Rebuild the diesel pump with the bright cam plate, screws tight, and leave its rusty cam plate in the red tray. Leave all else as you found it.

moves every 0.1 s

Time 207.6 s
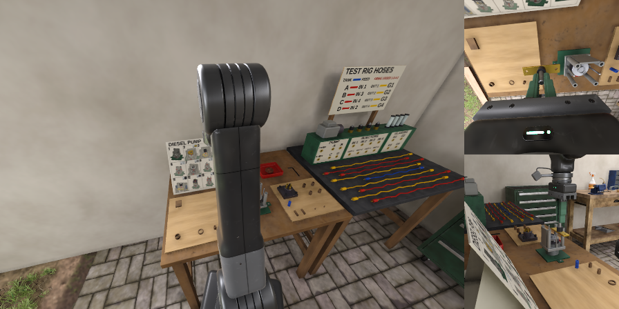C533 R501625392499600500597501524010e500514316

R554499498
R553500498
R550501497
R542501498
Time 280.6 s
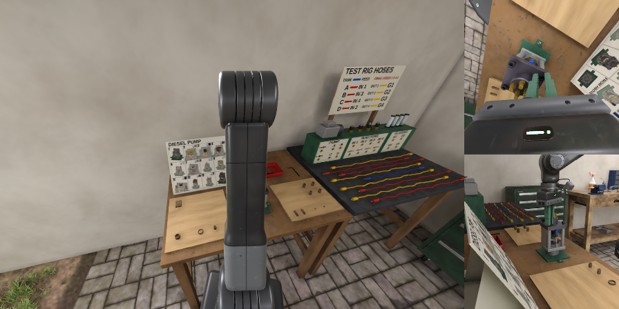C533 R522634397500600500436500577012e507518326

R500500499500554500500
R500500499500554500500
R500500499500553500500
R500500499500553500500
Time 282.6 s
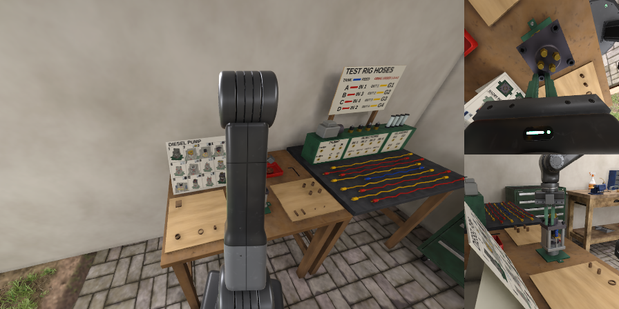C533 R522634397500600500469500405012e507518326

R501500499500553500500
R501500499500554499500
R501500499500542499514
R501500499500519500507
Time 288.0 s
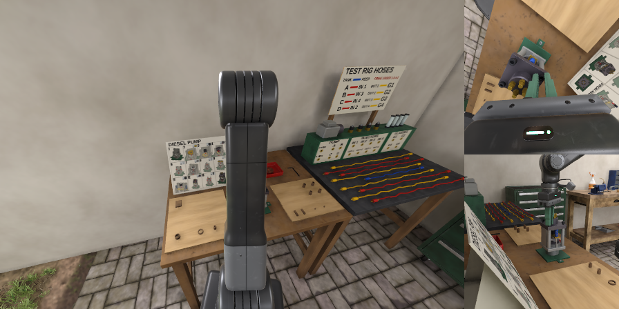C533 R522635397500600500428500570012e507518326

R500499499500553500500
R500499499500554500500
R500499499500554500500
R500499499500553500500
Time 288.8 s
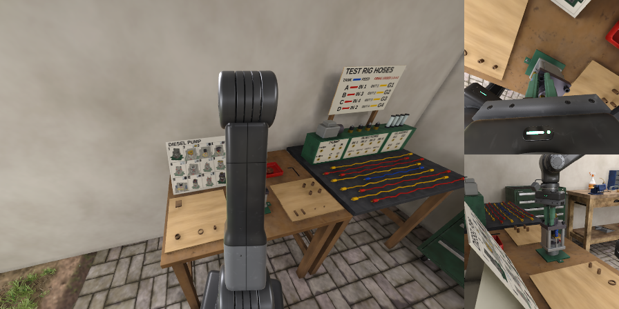C533 R522635396500600500576500565012e507518326

R500499499500553501500
R500499499500553501500
R500499499500554500500
R500500499500554500500
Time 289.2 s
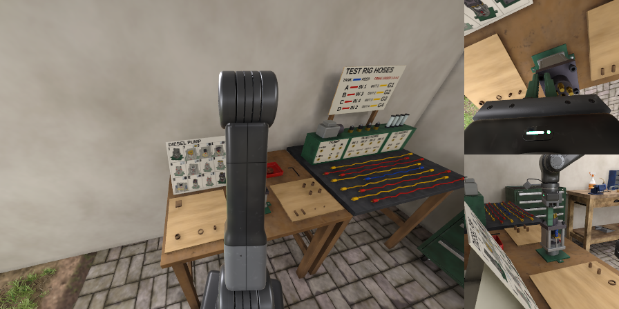C533 R522635396500600500600500499012e507518326

R500500499500554500500
R500499499500554500500
R500499499500554500500
R500499499500554500500
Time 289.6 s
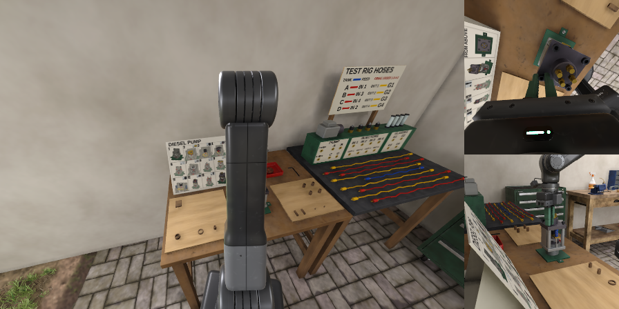C533 R522635396500600500566500425012e507518326

R500499499500554500500
R501499499500554500500
R501499499500553500500
R500499499500553500500
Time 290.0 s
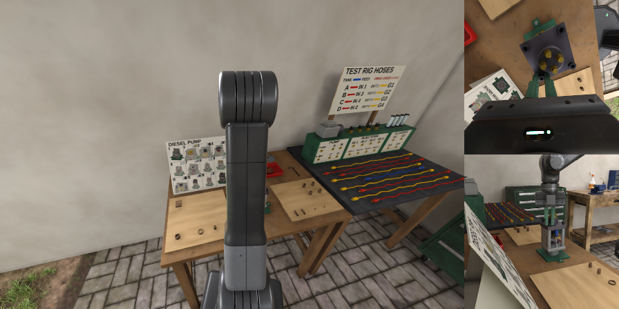C533 R522635396500600500489500401012e507518326

R500499499500554500500
R500499499500554500500
R500499499500550500514
R500499499500531500508
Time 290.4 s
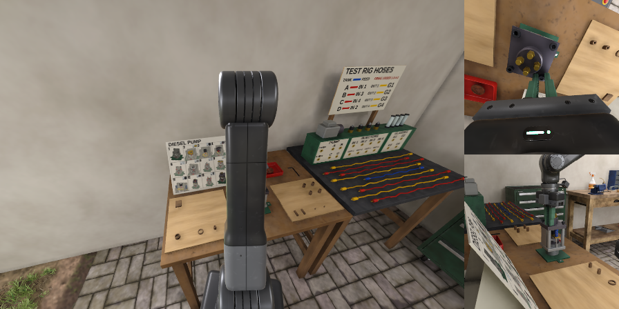C533 R522635397500600500415500447012e507518326

hold
R500499499500501500500
hold
hold
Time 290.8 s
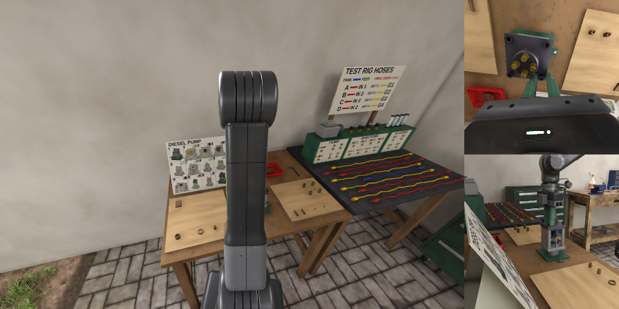C533 R522635397500600500411500455020e507518326

R500500499500496500500
R500500499500477500500
R500500499500457500500
R500499499500448500500
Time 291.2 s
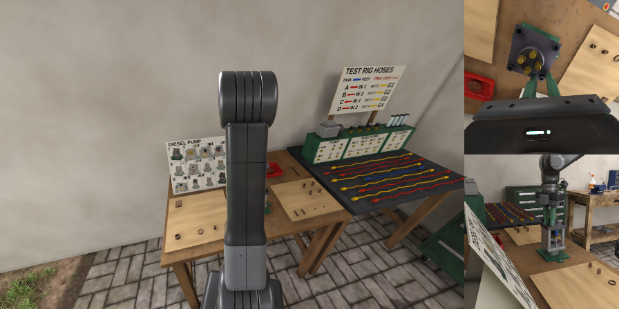C533 R522635397500600500424500435020e507518326

R500499499500446500500
R500499499500446500500
R500500499500446500500
R500500499500446500500
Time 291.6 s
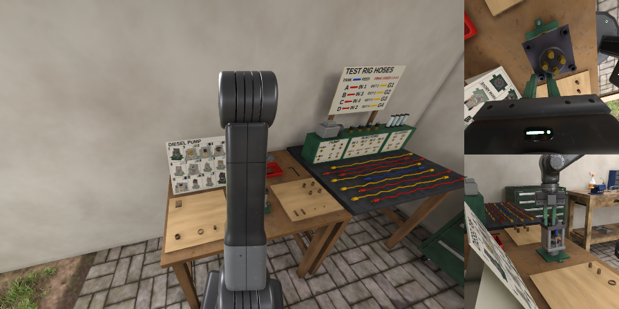C533 R522635397500600500497500400020e507518326

R500499499500446500500
R500499499500446500500
R500499499500447500500
R500500499500447500500
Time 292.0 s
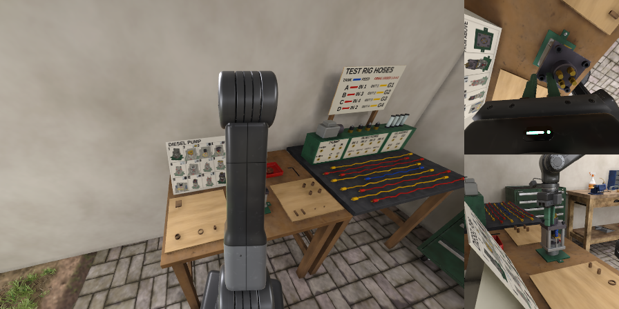C533 R522635397500600500578500438020e507518326

R500500499500446500500
R500499499500446500500
R500499499500446500500
R500499499500446500500
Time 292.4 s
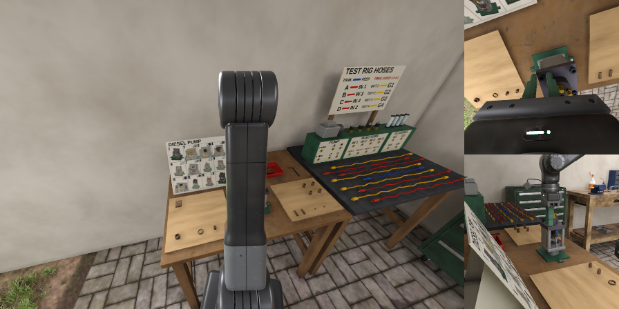C533 R522635396500600500599500516020e507518326

R500499499500446500500
R501499499500447500500
R501500499500447500500
R500500500500446500500
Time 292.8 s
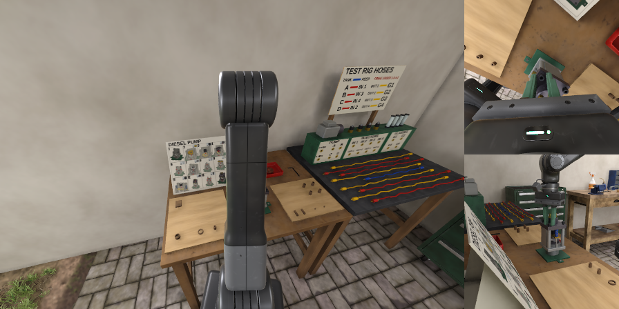C533 R522635396500600500555500584020e507518326

R499499500500446500500
R500499499501446500500
R500500499501446500500
R500500499500446500500
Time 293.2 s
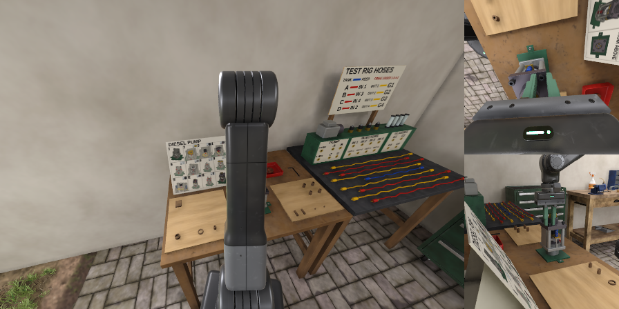C533 R522635397500600500485500599020e507518326

R500499499500446500500
R500499499500447500500
R500499499500451500500
R500500499500469500500
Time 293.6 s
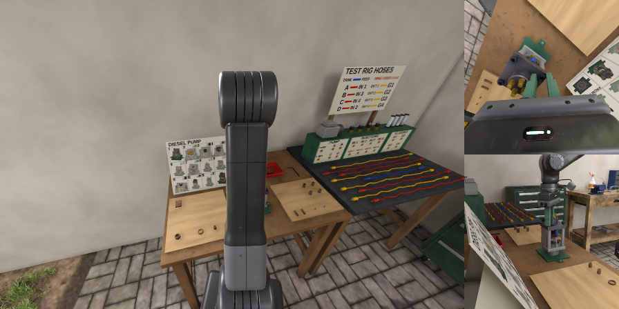C533 R522635397500600500418500557020e507518326

hold
R500499499
R500499499501500500500
hold
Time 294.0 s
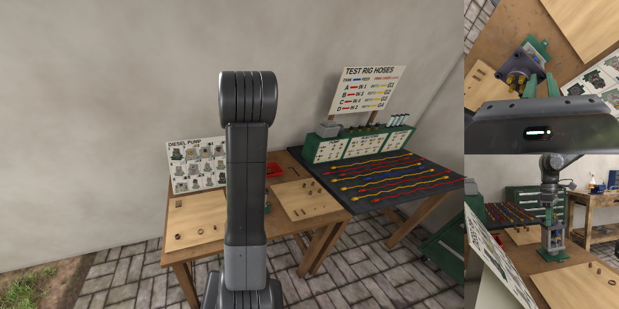C533 R522635397500600500409500541020e507518326

hold
R500499499500500500480
hold
hold
hold
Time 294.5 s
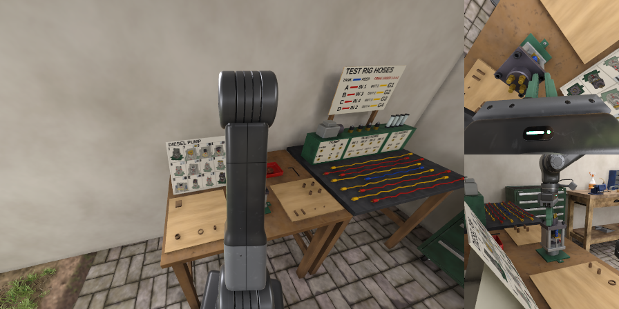C533 R522635397500600500409500540012e507518326

hold
hold
R500500499500504500500
R500500499500523500500
R500500499500543500500
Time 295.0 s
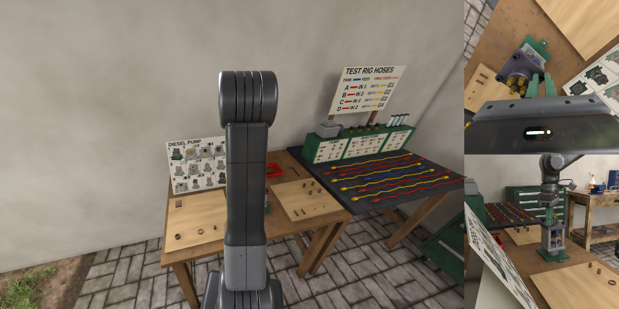C533 R522635397500600500416500554012e507518326

R500500499500552500500
R500500499500554500500
R500500499500554500500
R500500499500554500500
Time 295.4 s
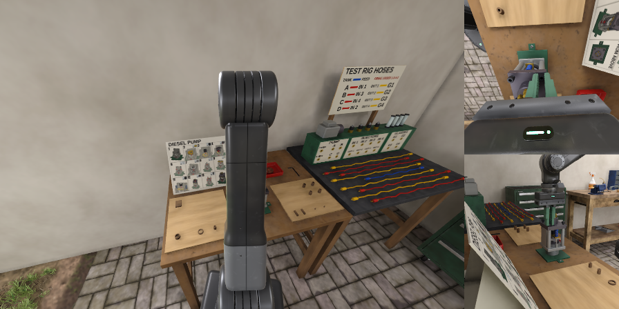C533 R522635397500600500482500598012e507518326

R500500499500554500500
R500500499500554500500
R500500499500553501500
R500500499500553501500
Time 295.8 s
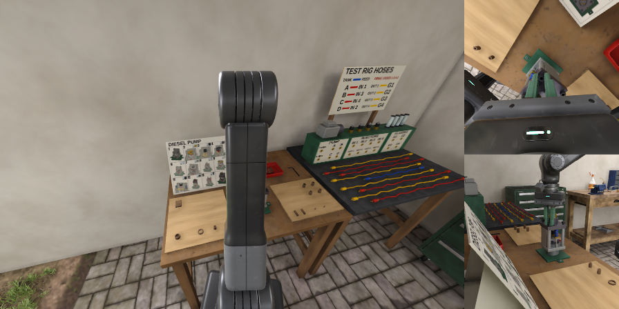C533 R522635397500600500560500580012e507518326

R500500499500554500500
R500500499500554500500
R500500499500554500500
R500500499500554500500
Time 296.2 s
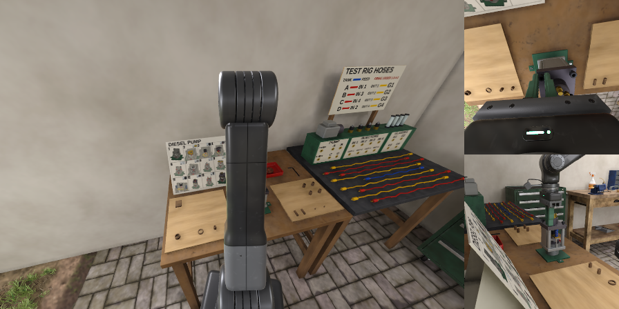C533 R522635397500600500600500509012e507518326

R500500499500554500500
R500500499500554500500
R500500499500554500500
R500500499500553500500
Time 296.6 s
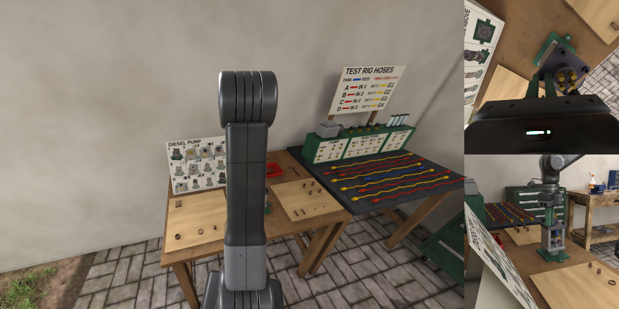C533 R522635397500600500574500432012e507518326

R500500499500553500500
R500500499500554500500
R500500499500554500500
R500500499500554500500
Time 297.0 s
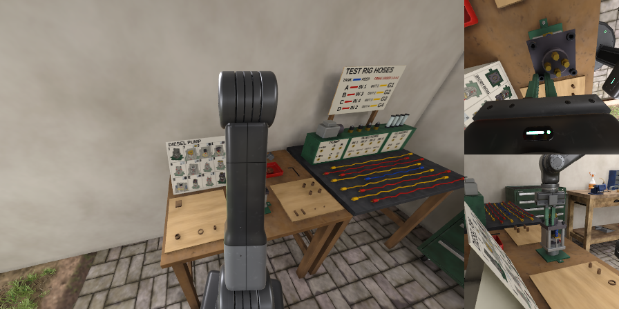C533 R522635397500600500500500400012e507518326

R500500499500554500500
R500500499500554500500
R500500499500554500500
R500500499500550500514
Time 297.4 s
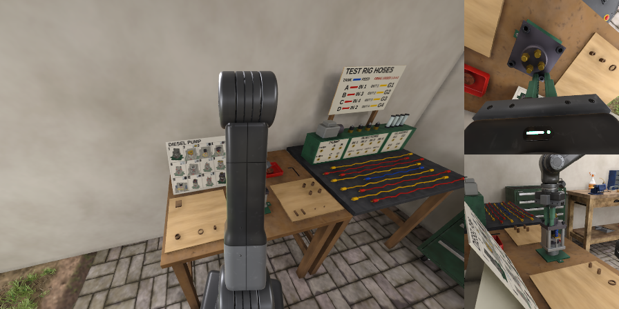C533 R522635397500600500426500433012e507518326

R500500499500530500508
R500500499500510500500
hold
hold
